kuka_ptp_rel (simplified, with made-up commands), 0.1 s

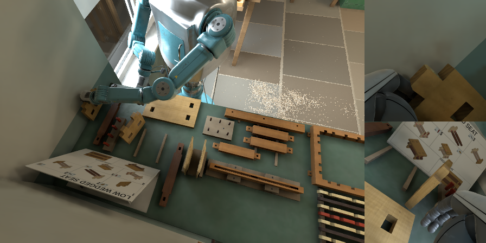R joints 33 11 -66 118 -1 -89 48, 378 44 67, 7 4 -100, 92 39 8, 60, tips 15 9 125, 21 84 126, 4 84 125. L joints 68 0 -69 50 70 -33 -18, 619 -102 92, 17 -24 -96, -54 79 -29, 15, tips 15 -31 124, 22 -61 125, 4 -62 126. Torso joints 320. Base. Camera 531 613 860, -24 -37 -90, -77 63 -5

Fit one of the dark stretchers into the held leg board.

R: GRIP(60.5)
L: PTP_REL {A1 0.78, A2 2.49, A3 0.18, A4 4.97, A5 -1.73, A6 -2.11, A7 3.75}
L: GRIP(0.3)
